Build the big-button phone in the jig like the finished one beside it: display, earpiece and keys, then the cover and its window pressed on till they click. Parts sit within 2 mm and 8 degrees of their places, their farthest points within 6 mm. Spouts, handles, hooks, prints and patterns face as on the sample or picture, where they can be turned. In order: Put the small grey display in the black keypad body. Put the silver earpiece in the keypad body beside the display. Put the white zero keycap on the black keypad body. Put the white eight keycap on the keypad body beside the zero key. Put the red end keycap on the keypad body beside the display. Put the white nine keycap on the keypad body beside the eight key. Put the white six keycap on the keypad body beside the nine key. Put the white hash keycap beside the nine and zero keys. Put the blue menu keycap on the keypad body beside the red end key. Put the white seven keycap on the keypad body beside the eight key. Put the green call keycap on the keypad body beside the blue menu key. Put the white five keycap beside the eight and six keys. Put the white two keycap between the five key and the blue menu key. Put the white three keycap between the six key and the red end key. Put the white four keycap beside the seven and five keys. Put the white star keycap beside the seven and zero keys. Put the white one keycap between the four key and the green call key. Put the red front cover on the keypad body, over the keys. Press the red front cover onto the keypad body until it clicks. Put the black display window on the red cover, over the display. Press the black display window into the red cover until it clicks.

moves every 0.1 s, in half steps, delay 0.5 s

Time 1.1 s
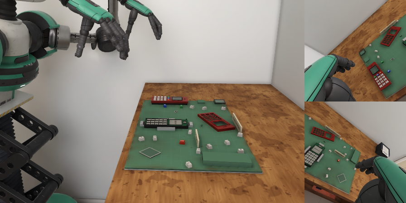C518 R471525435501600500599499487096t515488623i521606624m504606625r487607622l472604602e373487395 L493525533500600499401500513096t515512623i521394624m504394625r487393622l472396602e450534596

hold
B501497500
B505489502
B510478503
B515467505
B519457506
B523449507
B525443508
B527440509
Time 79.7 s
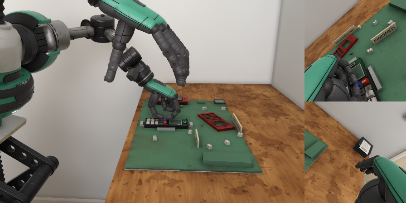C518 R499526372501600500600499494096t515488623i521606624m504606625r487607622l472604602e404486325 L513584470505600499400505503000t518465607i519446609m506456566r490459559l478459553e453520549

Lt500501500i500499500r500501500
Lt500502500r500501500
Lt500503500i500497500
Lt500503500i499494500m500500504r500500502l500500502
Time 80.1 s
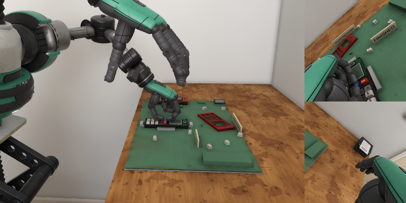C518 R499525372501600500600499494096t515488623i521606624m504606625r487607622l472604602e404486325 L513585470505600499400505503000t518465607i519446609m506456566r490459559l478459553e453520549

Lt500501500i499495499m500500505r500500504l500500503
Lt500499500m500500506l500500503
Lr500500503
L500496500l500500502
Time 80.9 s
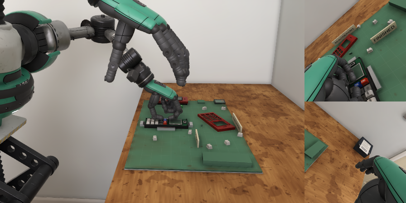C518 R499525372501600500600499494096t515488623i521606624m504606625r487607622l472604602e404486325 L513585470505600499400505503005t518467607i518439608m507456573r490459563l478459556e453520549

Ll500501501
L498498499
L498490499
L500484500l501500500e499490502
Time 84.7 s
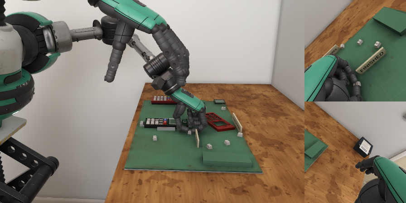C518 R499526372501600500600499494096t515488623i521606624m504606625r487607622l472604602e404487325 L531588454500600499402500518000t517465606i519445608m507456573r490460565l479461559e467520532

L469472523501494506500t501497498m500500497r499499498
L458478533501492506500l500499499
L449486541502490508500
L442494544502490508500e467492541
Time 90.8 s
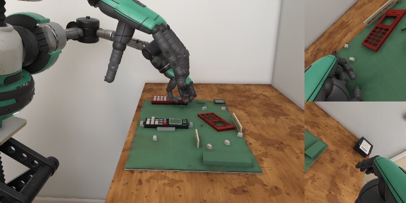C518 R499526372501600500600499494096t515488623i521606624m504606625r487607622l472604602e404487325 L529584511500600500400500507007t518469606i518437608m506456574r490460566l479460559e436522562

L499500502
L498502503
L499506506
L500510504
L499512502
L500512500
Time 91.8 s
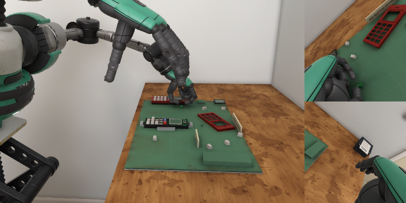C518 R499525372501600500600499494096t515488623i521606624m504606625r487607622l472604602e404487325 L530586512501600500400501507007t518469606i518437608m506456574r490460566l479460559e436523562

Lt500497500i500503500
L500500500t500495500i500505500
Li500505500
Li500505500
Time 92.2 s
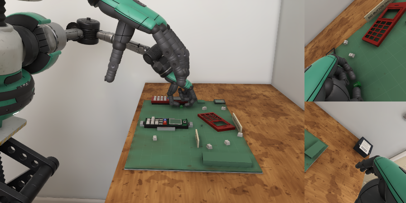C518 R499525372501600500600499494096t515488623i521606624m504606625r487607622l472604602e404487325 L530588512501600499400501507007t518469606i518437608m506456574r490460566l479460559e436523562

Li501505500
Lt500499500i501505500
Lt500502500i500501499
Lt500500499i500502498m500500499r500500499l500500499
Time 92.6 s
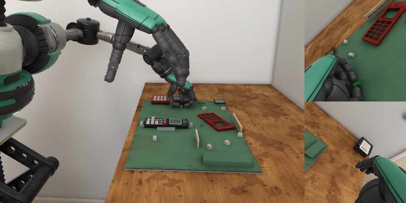C518 R499525372501600500600499494096t515488623i521606624m504606625r487607622l472604602e404487325 L530588512501600499400501507002t518466606i518440608m506456574r490460566l479460559e436523562

Lt500498498i500502498m500500497r500500497l500500497
L498492499t500497498i500503499
L498484499m500500497r500500497l500500498
L495474492m500500497r500500497l500500498
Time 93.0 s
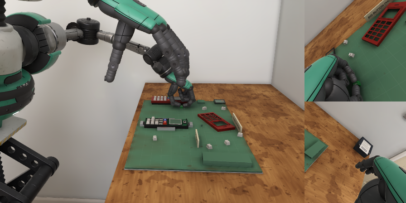C518 R499525372501600500600499494096t515488623i521606624m504606625r487607622l472604602e404487325 L530588512501600499400501507000t517465607i519444609m506456574r490460566l479460559e436523562

L493468481t501497499m500500497l500499498
L485470467500498500500m500500497r500499498l501499498
L479478454
L474488444502498501500
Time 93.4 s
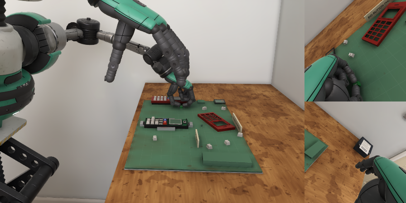C518 R499526372501600500600499494096t515488623i521606624m504606625r487607622l472604602e404487325 L529587512501600499400501507000t517465606i519445608m506456571r490460563l479460557e436523562

L470496434m500500499r500499498l500500499
L467500428500498500500e527486484
L467500425
L467498425500496500500
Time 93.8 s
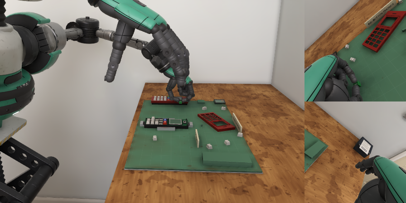C518 R499525372501600500600499494096t515488623i521606624m504606625r487607622l472604602e404487325 L527581507501600499400501506000t518465606i519445608m506456567r490459561l479459554e436522562

L468502431
L473502438500498500500
L476506447499498502500
L482506461
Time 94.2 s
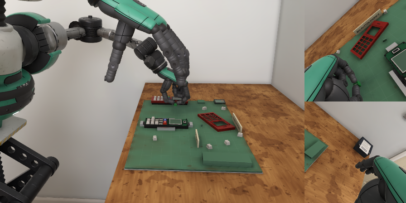C518 R499525372501600500600499494096t515488623i521606624m504606625r487607622l472604602e404487325 L521580493501600500400501505000t518465606i519445608m506456566r490458559l479459553e442520558

L488506474e517492485
L492504486
hold
hold
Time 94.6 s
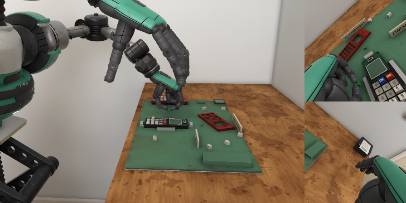C518 R499526372501600500600499494096t515488623i521606624m504606625r487607622l472604602e404487325 L515581479501600500400501503000t518465606i519445608m506456566r490458559l479459553e449519553

hold
L502500501498504492500
L502502501497508486500
L499506502497506489500
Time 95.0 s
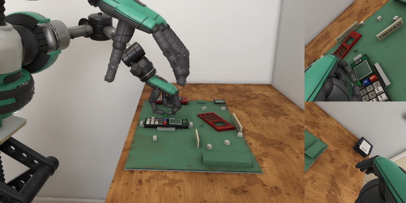C518 R499525372501600500600499494096t515488623i521606624m504606625r487607622l472604602e404486325 L513582474500600500400500502000t518465606i519445608m506456566r490458559l479459553e451518551

L499508502499504494500
L498508499
L500506500
L500504500
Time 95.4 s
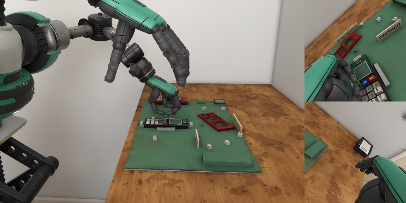C518 R499526371501600500600499494096t515488623i521606624m504606625r487607622l472604602e404486325 L513582474505600498400505505000t518465606i519445608m506456566r490458559l479459553e450519552

hold
L500502500
L500500500
Lt500499500i500501500
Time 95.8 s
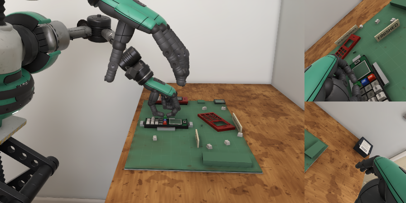C518 R499526371501600500600499494096t515488623i521606624m504606625r487607622l472604602e404486325 L513584475507600498400507507000t518465606i519445608m506456566r490458559l479459553e449520553

Lt500501500i500499500
Lt500502500i500498500
Lt500503500i500497500
Lt500503500i499495500m500500501r500500501l500500501
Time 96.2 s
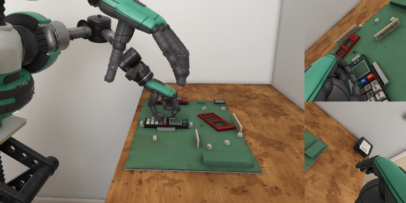C518 R499525372501600500600499494096t515488623i521606624m504606625r487607622l472604602e404486325 L513584475507600498400507507000t518465606i519445608m506456566r490458559l479459553e449520553

Lt500501500m500500504r500500503l500500503
Lt500499500m500500506r500500504
Lm500500502l500500503
L500496500m500500502r500500502
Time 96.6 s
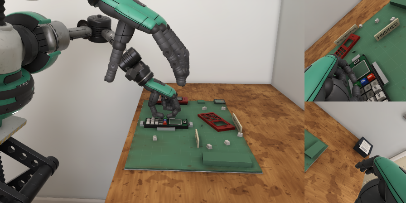C518 R499525372501600500600499494096t515488623i521606624m504606625r487607622l472604602e404486325 L513584475507600498400507507003t518467606i519442608m506456566r490458559l479459553e449520553

L500494500m500500502r500500502l500500502
L500494500
Lm500500502
Lm500500502r500501501l500501501
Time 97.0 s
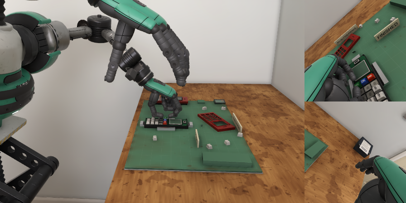C518 R499525372501600500600499494096t515488623i521606624m504606625r487607622l472604602e404486325 L513584475507600498400507507004t518467606i518439608m506456571r490458562l478459556e449520553

hold
Lr500501501l501501501
L497492501r500501501
L500484500
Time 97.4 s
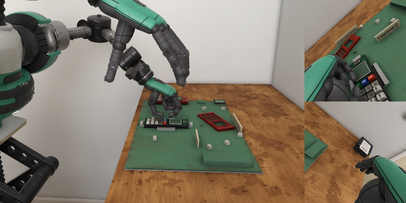C518 R499525372501600500600499494096t515488623i521606624m504606625r487607622l472604602e404486325 L514584475507600498400507507004t518467606i518439608m506457574r490459565l478460559e449520553

L508480505500502500500
L520480513500504500500t500503500i500498499
L537488523499510502500t500504500i500496499
L554496531501514503500
L567500540501518503500
L577500546502520501500e501494498
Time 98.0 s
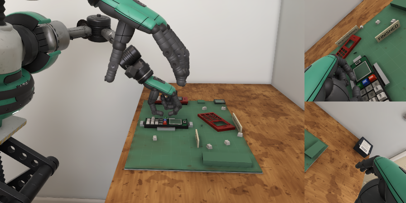C518 R499525372501600500600499494096t515488623i521606624m504606625r487607622l472604602e404486325 L514581475507600498401507507004t518467606i518439608m506457574r490460566l479461559e449519553

L588500552502522501500
L594498554502524501500
L597500556501524503500
L597500556501524503500
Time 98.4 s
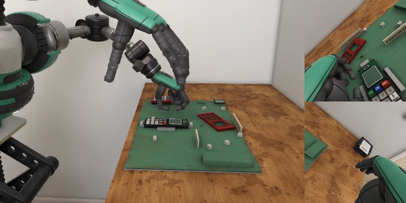C518 R499525372501600500600499494096t515488623i521606624m504606625r487607622l472604602e404486325 L522580480506600498401506514010t518470606i518435607m506457574r490460566l479461559e447519554

L591500554502524501500
L584500550502522501500
L572508543502520501500
L562518534503516499500
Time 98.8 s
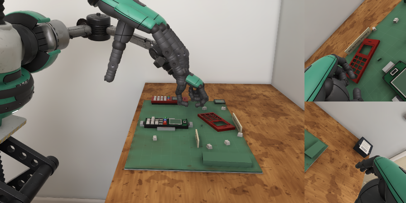C518 R499526372501600500600499494096t515488623i521606624m504606625r487607622l472604602e404486325 L541579491504600498405504530010t518471606i518435607m506457574r490460566l479461559e451519551

L543524525503512499500
L529520518503508499500
L514512508
hold
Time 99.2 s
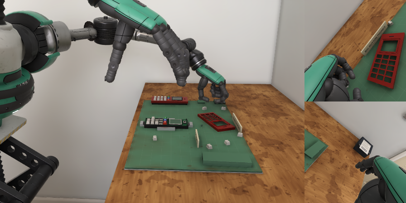C518 R499525372501600500600499494096t515488623i521606624m504606625r487607622l472604602e404486325 L561580503501600498412502547010t518471606i518435607m506457574r490460566l479461559e460523542

L500500500
hold
hold
L499504502
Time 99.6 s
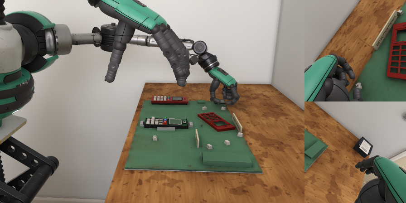C518 R500526372501600500600499494096t515488623i521606624m504606625r487607622l472604602e404486325 L567584507501600499415501552010t518471606i518435607m506457574r490460566l479461559e465528534

L501510503
L501514503
L500514500
L500508500
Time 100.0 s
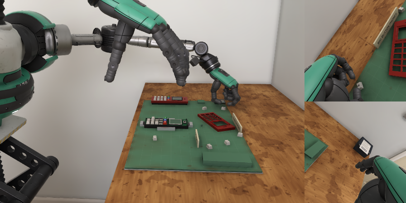C518 R499525372501600500600499494096t515488623i521606624m504606625r487607622l472604602e404486325 L568584507501600500415501552010t518471606i518435607m506457574r490460566l479461559e465528534

L500504500t500498500i500502500
Lt500495500i500504500
Li500504500
Li501505500
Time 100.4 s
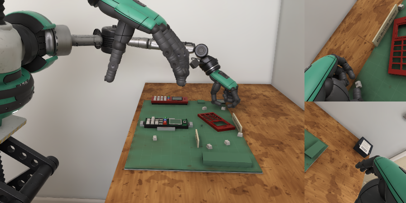C518 R499526372501600500600499494096t515488623i521606624m504606625r487607622l472604602e404486325 L568587507501600500415501552010t518471606i518435607m506457574r490460566l479461559e466529534

Li501505500
Lt500499500i501505500
Lt500498500i500505500
Lt500500499i500501499m500500499
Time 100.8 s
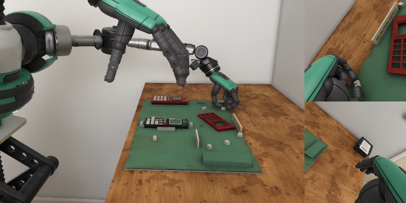C518 R499525372501600500600499494096t515488623i521606624m504606625r487607622l472604602e404486325 L568587507501600500415501552004t518466606i518438608m506457574r490460566l479461559e466530534

Lt500499498i500502498m500500497r500500497l500500497
L500492500
L498480499t500496499i500503499m500500497r500500497
L489468495498504499500m500500497r500500497l501500498e495480516
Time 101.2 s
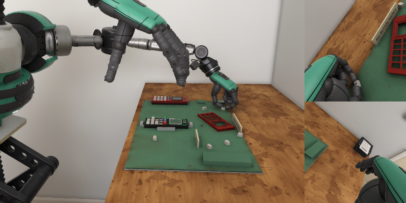C518 R499525372501600500600499494096t515488623i521606624m504606625r487607622l472604602e404486325 L568587507502600500415501552002t518466607i519442608m506457574r490460566l479461559e466530534

L479462489498510499500t500497499m500500497l501499498
L465466481497518498500i501504498m500500497r500499498l500499498
L451472472496524495500
L436484463496530495500
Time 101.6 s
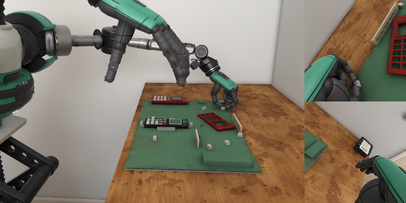C518 R499526372501600500600499494096t515488623i521606624m504606625r487607622l472604602e404486325 L567585507501600500415501552002t518466606i518442608m507457571r490460563l479461557e466529534

L426494456493536496500m500499499r499499499l500500499
L416500450492540495500
L410500448492544495500e461506539
L405500445490546496500e465506533
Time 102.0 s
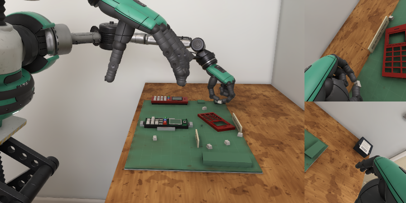C518 R499525372501600500600499494096t515488623i521606624m504606625r487607622l472604602e404487325 L560579502504600497423505563002t517466606i519442608m507456567r490459560l479460554e461526541

L402500441489548498500e470510526
L404500442488548497500e473514521
L407500445488546497500e478512517
L412502448489544498500
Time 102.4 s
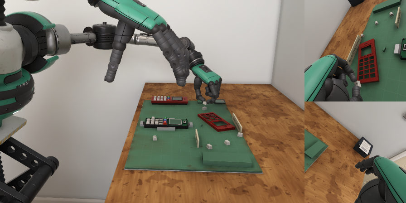C518 R499526372501600500600499494096t515488623i521606624m504606625r487607622l472604602e404487325 L545578493507599492441510580002t517466606i519442608m507456566r490459560l478460554e453527550

L421504453490540501500
L434506459492534502500
L443512467492528502500
L459512475494520501500
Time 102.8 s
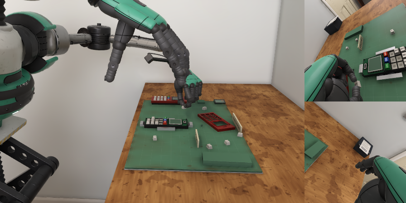C518 R499525372501600500600499494096t515488623i521606624m504606625r487607622l472604602e404486325 L525578481506598483471518594002t517466606i519442608m507456566r490459560l478460554e447529555

L473514483497514501500
L486508492
L495504497
L500500500499500502500
